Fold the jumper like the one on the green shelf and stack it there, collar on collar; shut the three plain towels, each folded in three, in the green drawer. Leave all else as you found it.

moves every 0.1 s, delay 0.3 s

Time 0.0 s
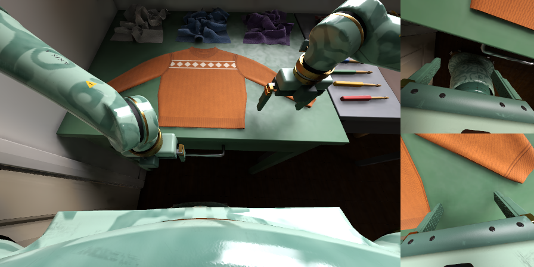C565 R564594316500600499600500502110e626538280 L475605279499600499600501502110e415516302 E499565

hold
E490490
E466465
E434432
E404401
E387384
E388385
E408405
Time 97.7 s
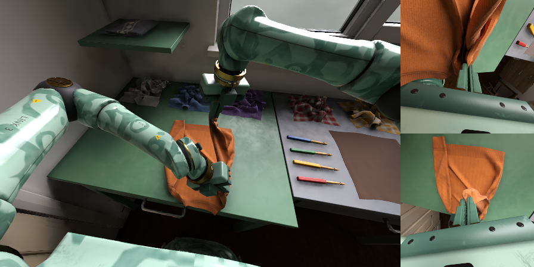C552 R512580330483598502596516521003e586533298 L522616286556583492583444500002e427551315 E508552

R475515503500506505500 L494504501496495497500
R476516503500506505500 L495504500496495498500
R477517503499506505500 L497503500496495498500
R478517502499506505500 L498502500496495498500
R479517503499506504500 L498502500497496498500
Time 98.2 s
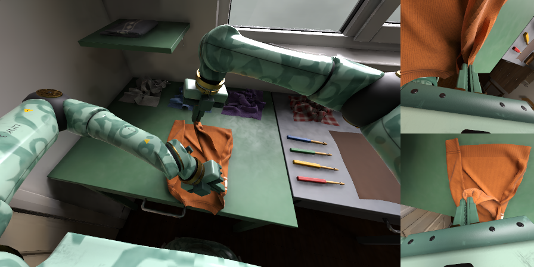C552 R498586332475597503596525512003e577539300 L519618287561579491579440513002e419556312 E508552

R480518503499506504500 L499502499497497499500
R481519502499507504500 L499501500498497500500
R482520502499507504500 L499501500498497500500
R483520502498507503500 L500501499498498500500
R487516502498506503500
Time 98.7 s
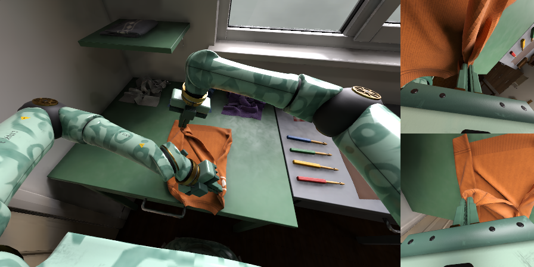C552 R486596334468595504595532500003e569547301 L518620287564576491576439523002e415560309 E508552

R491512501499504502500 L500500500499499500500
R495506500
hold
hold
hold
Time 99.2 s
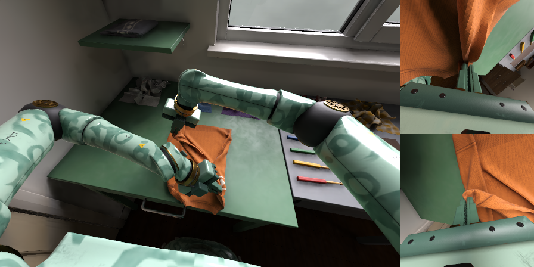C552 R478606335464593505592537488003e562554300 L518620287564576491575440527002e415561309 E508552

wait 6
R503496499501498499500
R507491498502494498500
R511486498503490497500
R514484497504487495500
R515484497504486495500
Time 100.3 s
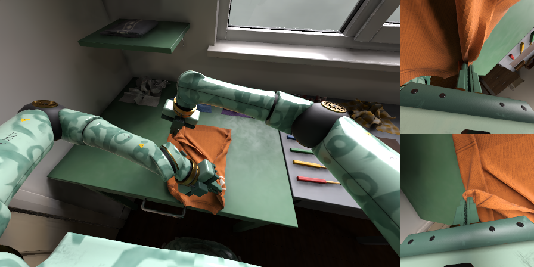C552 R478605335464593505593536490003e563553300 L518620287564576491575440527002e415560309 E508552

R515487497504485495500
R516490497504485494500
R516493497504486494500
R515496498504486494500
R515499499505486494500
